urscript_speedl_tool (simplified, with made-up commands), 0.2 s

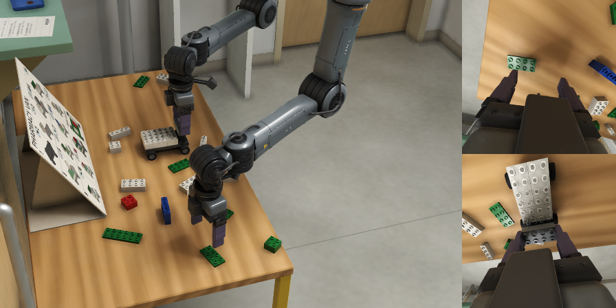R -109 1104 1540, 0 100 0, -32 0 95, 62. L -24 1133 1139, 0 100 0, -57 0 82, 84. Base. Camera 1183, 2 62 79, 100 -3 0

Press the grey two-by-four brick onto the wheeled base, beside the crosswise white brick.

right: speedl(in_tool([0.000, 0.000, 0.000, 0.00, 0.00, 0.00]), a=5)
right: rq_move(121)
left: speedl(in_tool([0.046, -0.140, 0.035, -0.01, 0.00, -0.10]), a=5)
left: rq_move(25)
set_base([0.000, 0.000, 0.00])
